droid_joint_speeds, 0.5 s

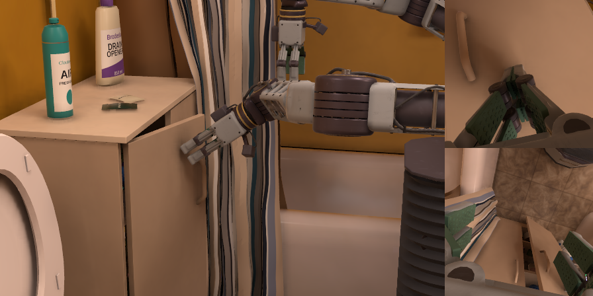R joints 118 53 -103 97 108 -98 43, 566 -272 856, 0 0 -100, 0 100 0, 112. L joints 94 15 -103 83 39 -63 84, 760 -38 720, 81 -3 -59, 4 100 1, 0. Torso joints 44. Camera 310 1545 1220, 22 -93 -29, -97 -23 0

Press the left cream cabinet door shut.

[0.01, 0.00, 0.00, 0.00, 0.00, -0.01, 0.00, 0.00, -0.03, -0.26, 0.01, -0.50, 0.10, 0.14, -0.14, 1.00, -0.004]
